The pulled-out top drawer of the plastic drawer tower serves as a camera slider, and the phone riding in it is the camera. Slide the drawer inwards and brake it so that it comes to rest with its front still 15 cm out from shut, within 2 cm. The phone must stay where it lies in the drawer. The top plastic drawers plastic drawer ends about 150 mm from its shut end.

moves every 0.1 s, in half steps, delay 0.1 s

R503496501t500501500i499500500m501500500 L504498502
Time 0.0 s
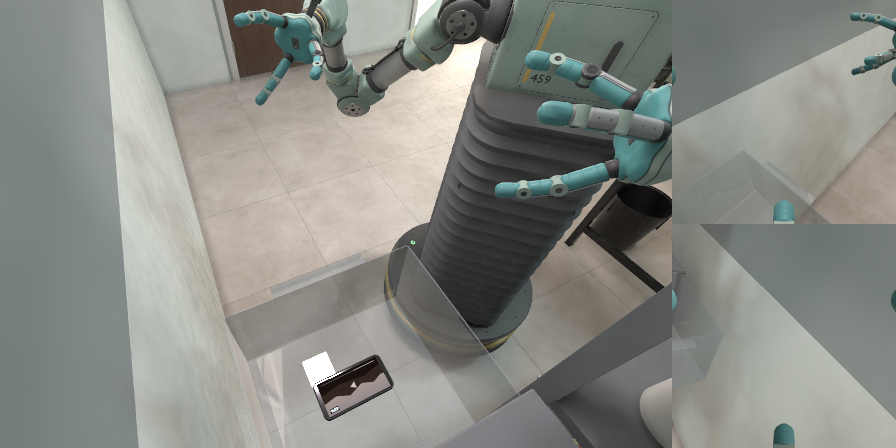C549 R471571405461507408408503539142t500418647i571541647m429541647e514629484 L547552330406507533528462588142t500582647i571459647m429459647e671532323

R505500493503498501500t500509500i492496500m508496500
R507508480505496501500t500512500i490494500m510494500
R512520452514490501500t500511500i491494500m509494500 L503496501
R519534420523484503500t500507499i491495499m509495499
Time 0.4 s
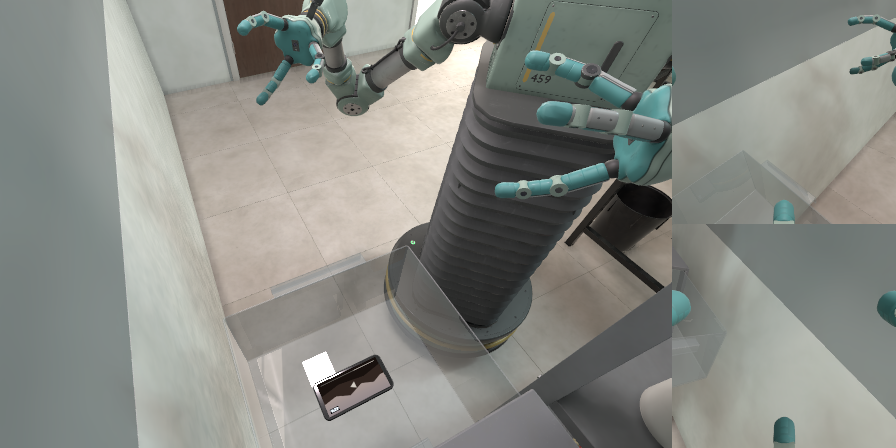C549 R472573401464510407407501537124t500430647i561535647m439535647e512628484 L547552330406507533528462588142t500582647i571459647m429459647e671532323

R525544398532480503500t500506500i491495500m509495500
R525550391534476503500t500505500i492495500m508495500
R525550394536474502500t500506500i496498500m504498500e425438469
R525548398534472503500t500503500i499500500m501500500
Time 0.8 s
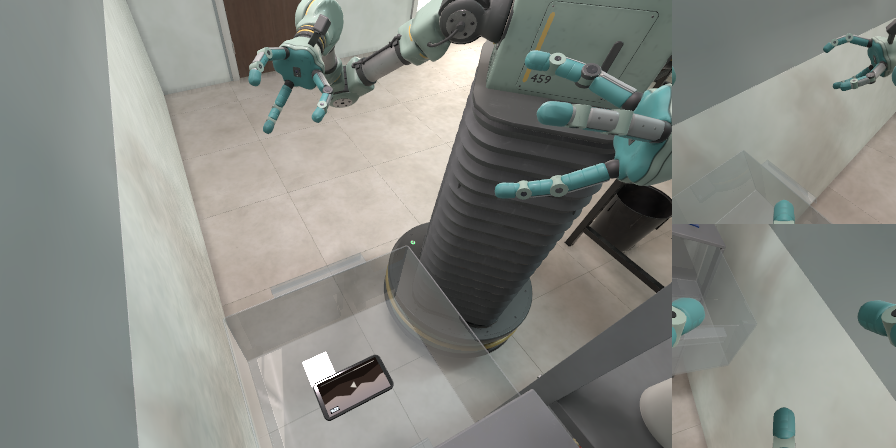C549 R476583381477529407403493522105t500437647i551530647m449530647e501618481 L547552330406507533527462588142t500582647i571459647m429459647e671532323

R526546404534472503500t500510501i483490499m517490499
R525544410535470505500t500501500i499499500m501499500
R523540420535470505500t500506500i493496500m507496500
R523538427533468506500t500499499i507504500m493504500e439412445
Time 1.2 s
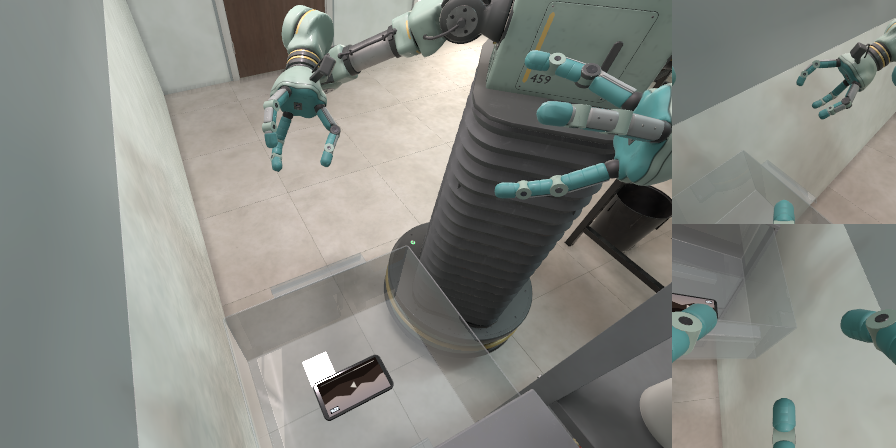C549 R481592364492549413401488502092t500443647i545526647m455526647e487604473 L547552330406507533527462588142t500582647i571459647m429459647e671532323

R522536437532468507500
R520534442530466508500
R517532453529466511500
R518530462526466513500
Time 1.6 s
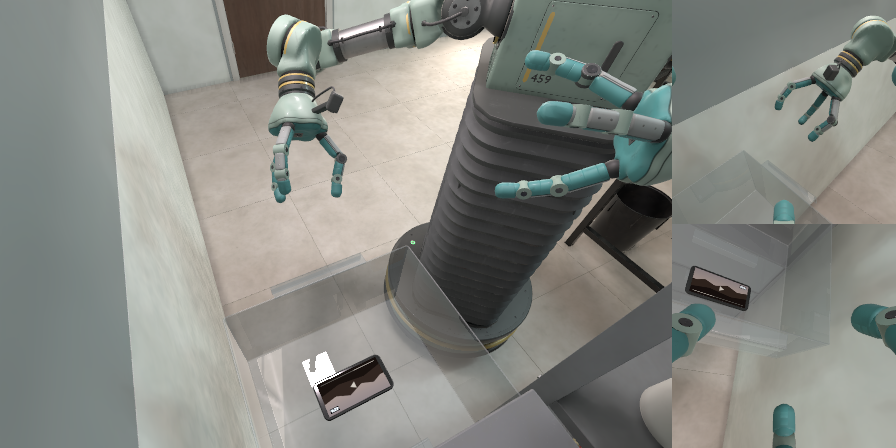C549 R485600353506565424403485479099t500442646i549529647m451529647e479590462 L547552330406507533527462588142t500582647i571459647m429459647e671532323

R518530471525466516500
R520530482524466518500
R517530493522468522500
R515530503518470527500
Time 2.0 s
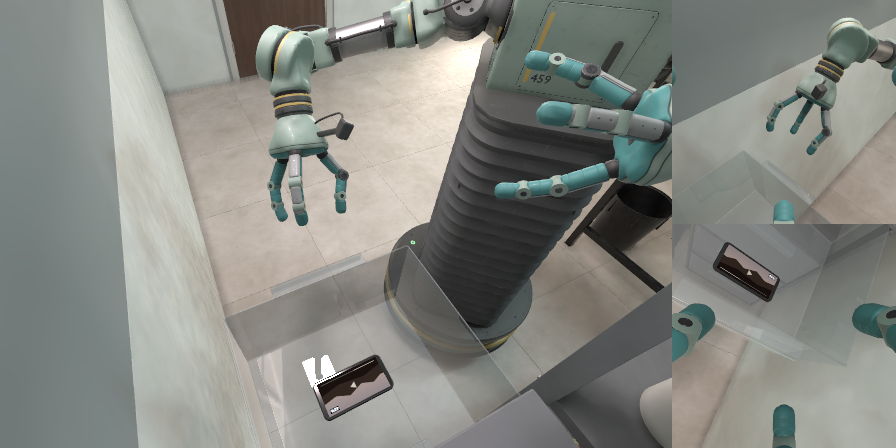C549 R487606350513577437412479456099t500442646i550529647m450529647e477587452 L547552330406507533527462588142t500582647i571459647m429459647e671532323

R515532514515470531500
R514532524514472533500
R511532531513476534500
R509532532509482532500
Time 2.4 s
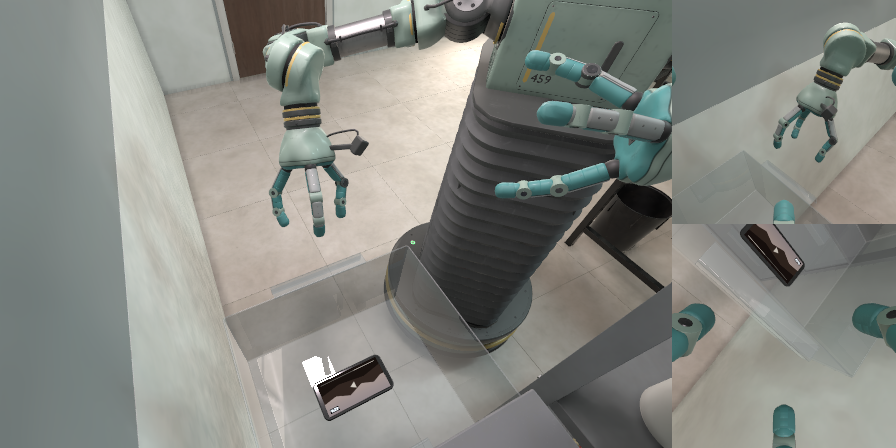C549 R489613353507584447427468440099t500442646i550529647m450529647e476584451 L547552330406507533528462588142t500582647i571459647m429459647e671532323

R505526529506486527500
R505520520505490518500
R502510512503496510500
hold
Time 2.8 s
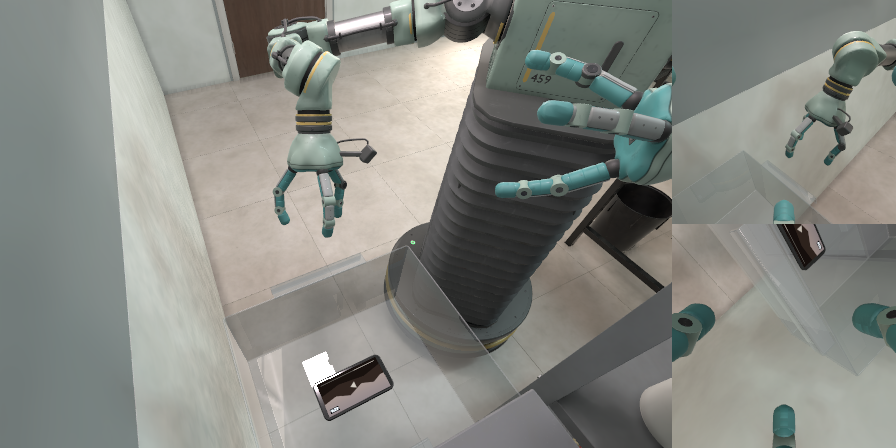C549 R489618357499587450436461434099t500442646i550529647m450529647e476583454 L547552330406507533528462588142t500582647i571459647m429459647e671532323

R502498503501500502500
hold
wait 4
R505494501
hold
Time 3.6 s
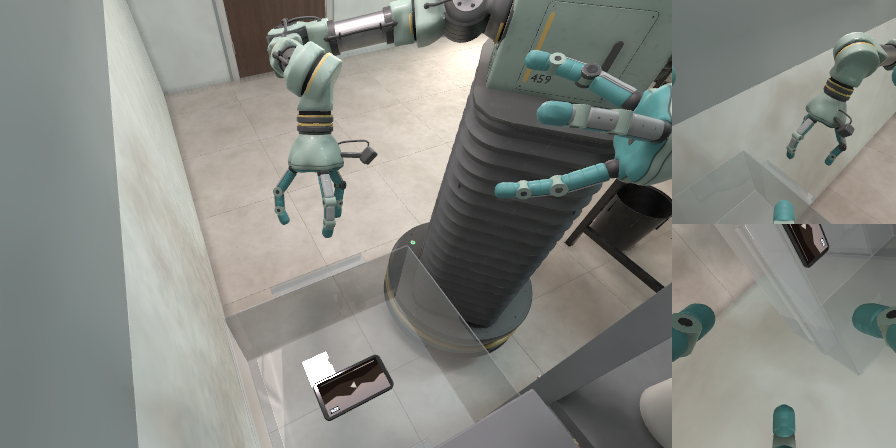C549 R489618357498587450437461433099t500442646i550529647m450529647e476583454 L547552330406507533528462588142t500582647i571459647m429459647e671532323

hold
hold
R502512492t500505500i496498500m504498500
R504530479t500513500i486492499m514492499e507534475
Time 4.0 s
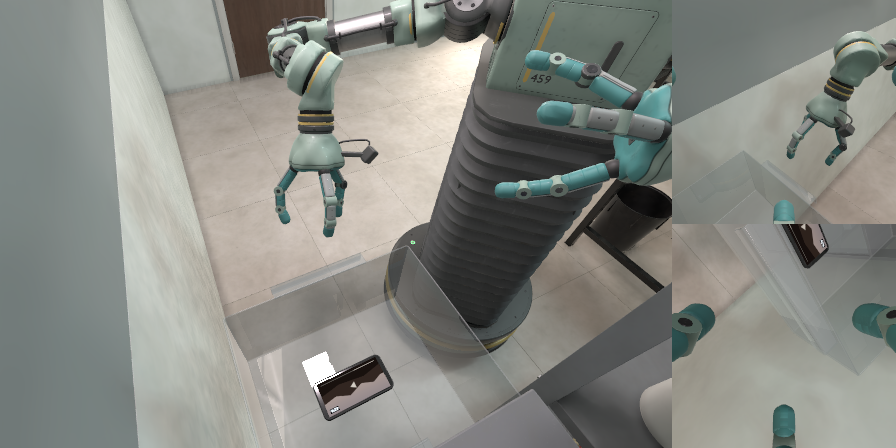C549 R490618357498587450437461433098t500443646i549528647m451528647e476583453 L547552330406507533528462588142t500582647i571459647m429459647e671532323

R504554463t500504500i498499500m502499500
R505570449t500511499i486492498m514492498
R504578442498498501500t500496500i504502500m496502500
R507578443
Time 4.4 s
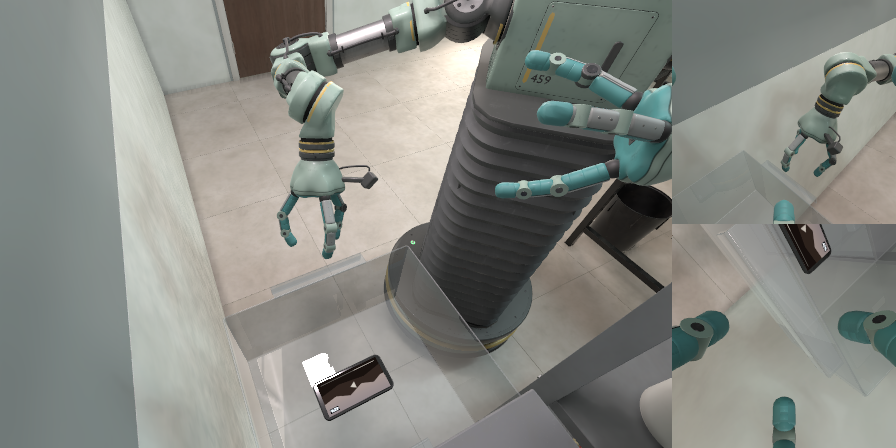C549 R490630348499587450437461433074t500454646i538522646m462522646e478592446 L547552330406507533527462588142t500582647i571459647m429459647e671532323

R505562456e514532460
R505542472e508516470
R504518486
hold
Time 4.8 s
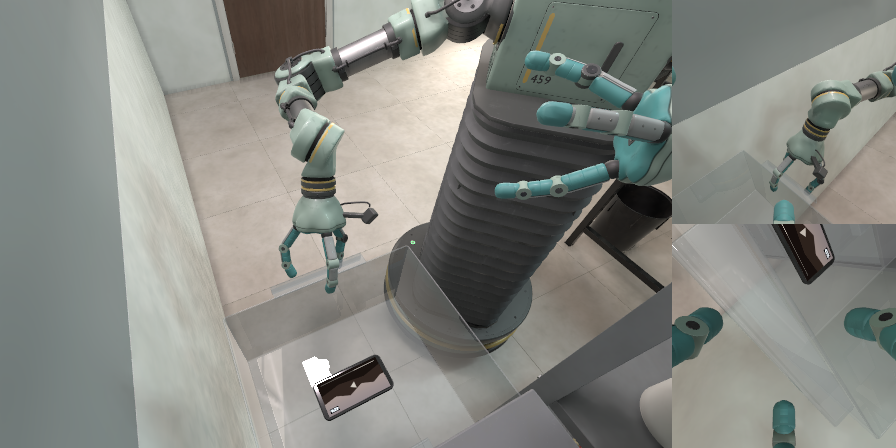C549 R490640342499587450437461433089t500447646i545526647m455526647e480597441 L547552330406507533528462588142t500582647i571459647m429459647e671532323

hold
hold
Rt500509500i493496500m507496500
R502498499t500512500i489494500m511494500
Rt500512500i490494500m510494500
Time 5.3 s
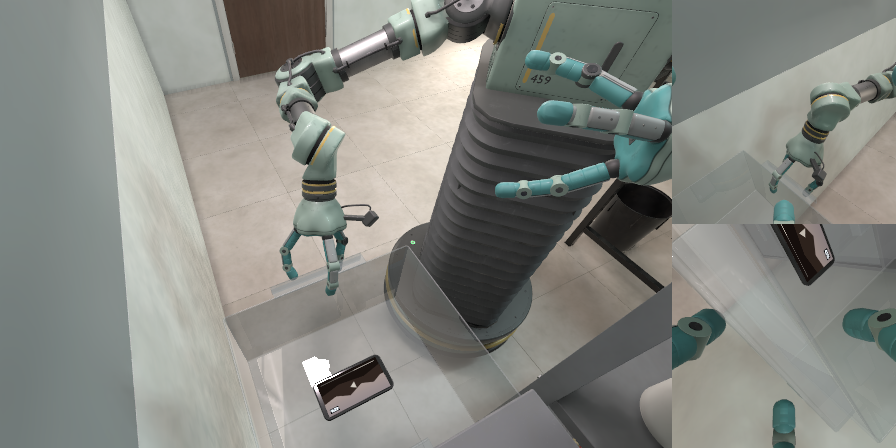C549 R490640342499586450437460433076t500455647i540523647m460523647e480597441 L547552330406507533528462588142t500582647i571459647m429459647e671532323

R502500499t500512500i490494500m510494500
Rt500512500i490494500m510494500
R502500499t500512500i490494500m510494500
Rt500498500i489494500m511494500
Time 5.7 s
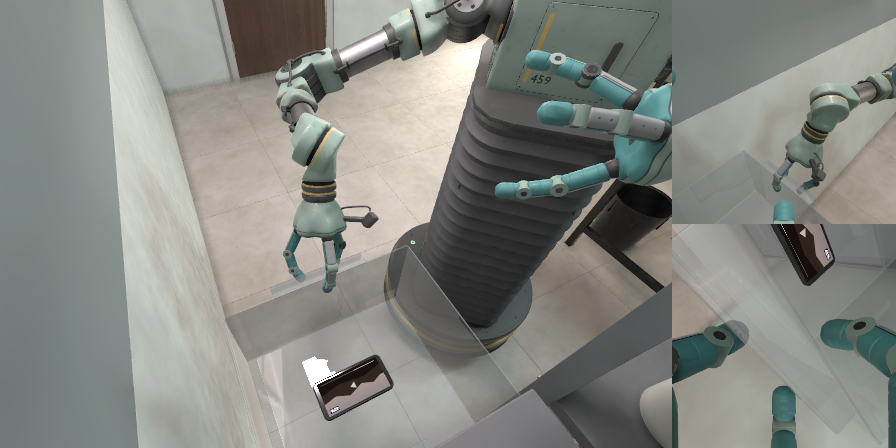C549 R490640342499586450437460433049t500468647i528516647m471516647e480597441 L547552330406507533528462588142t500582647i571459647m429459647e671532323

R503498498i489494500m499501500
R507498492t500499499i495497500m501500499
R510500485t500509498i495498497m508497497
R515498473t500514497i492495495m515494496
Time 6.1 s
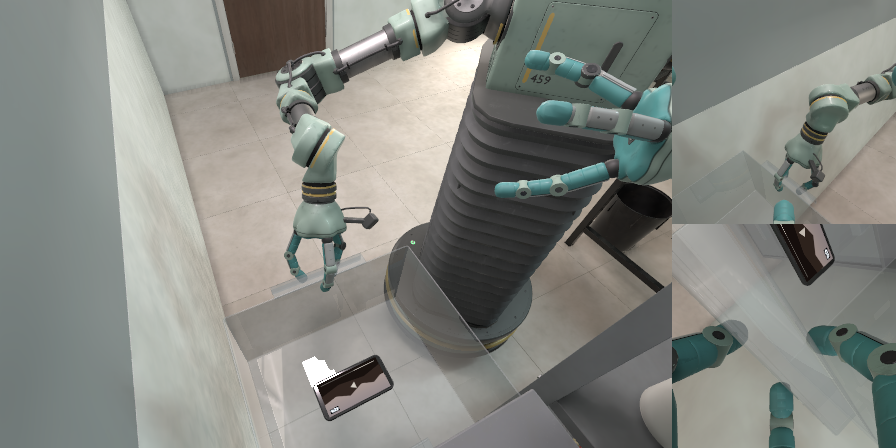C549 R491641340499586450437460433045t500466646i522513647m471514646e481597439 L547552330406507533528462588142t500582647i571459647m429459647e671532323

R523498459t500515496i488493493m518492494
R528494445t500511497i486492493e510498437
R532494435i485492493m514498496e510490430
R533492433t500507498i486492494m512501497e513488426
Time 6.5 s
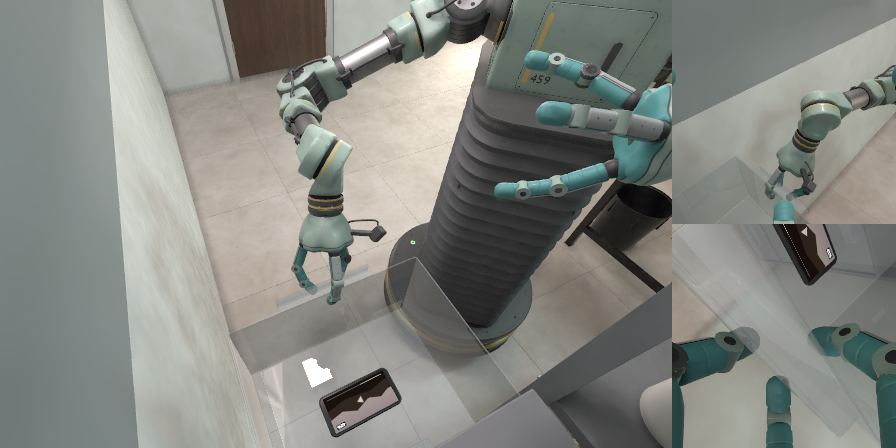C549 R495641332499587450437460433036t500473645i523513646m477508645e482598430 L547552330406507533527462588142t500582647i571459647m429459647e671532323

R533492433i487493495m512502497e517492426
R533492433m513503497e517486426
R531492434i487492494e520486426
R532492438i486491493m514504496e525494431
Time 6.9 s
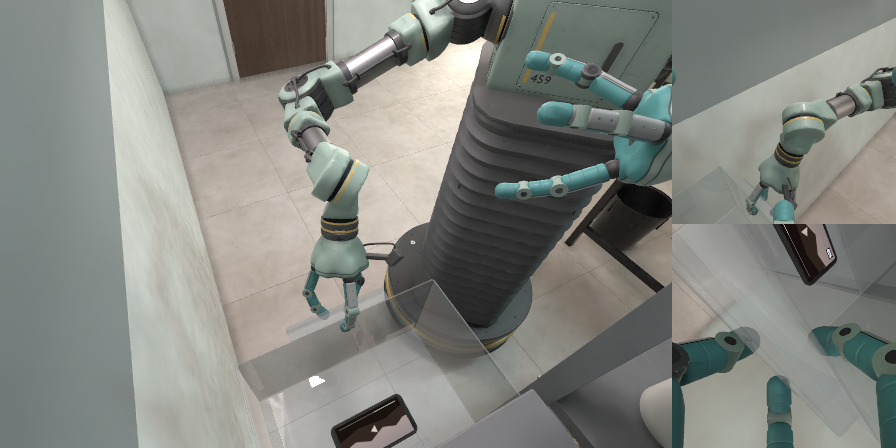C549 R500641319499587450437460433036t500473646i523513646m477509645e485595417 L547552330406507533527462588142t500582647i571459647m429459647e671532323

R527492443
R525492451i487492494m514505496e524494445
R519492461e516484456
R515492473
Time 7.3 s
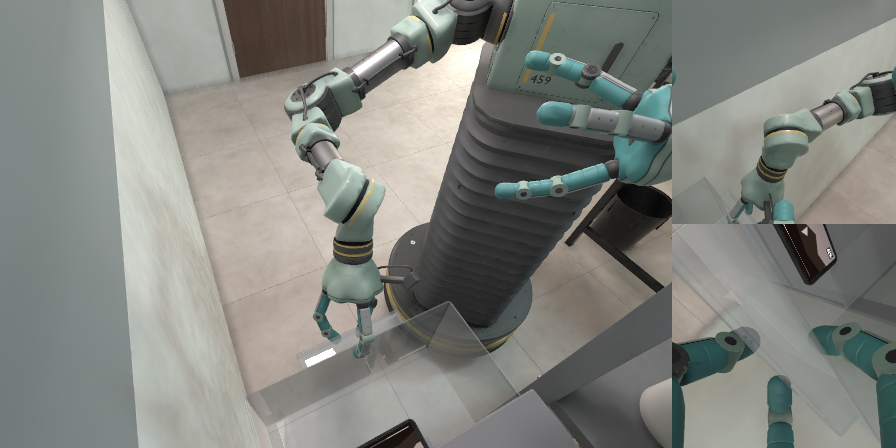C549 R504641310499587450437460433036t500474646i523513646m477509645e489594408 L547552330406507533528462588142t500582647i571459647m429459647e671532323

R510492485
R506492494
R503492498
hold
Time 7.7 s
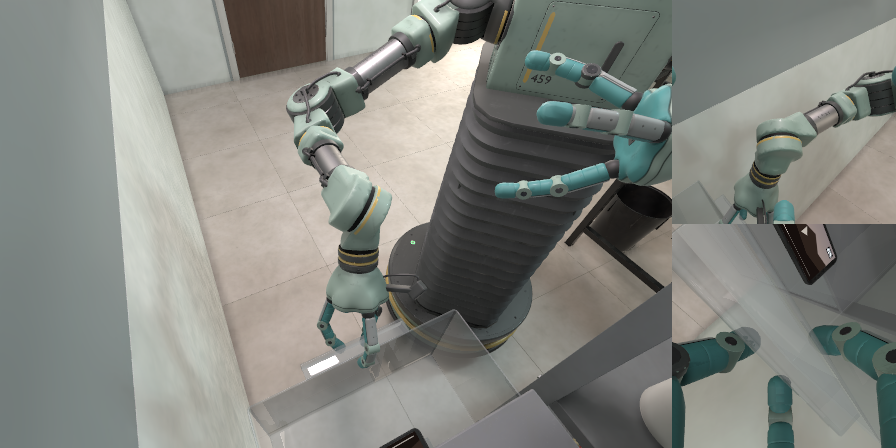C549 R505641307499587450437460433036t500474646i524513646m478509645e490593406 L547552330406507533528462588142t500582647i571459647m429459647e671532323

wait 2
Rt500503499i493496497m506501499
R502490503t500501500i499500500m501500500
Rt500499500i501501500m499501500
R503488505t500498500i502501500m498502500
R503482510t500497500i503502500m497503500
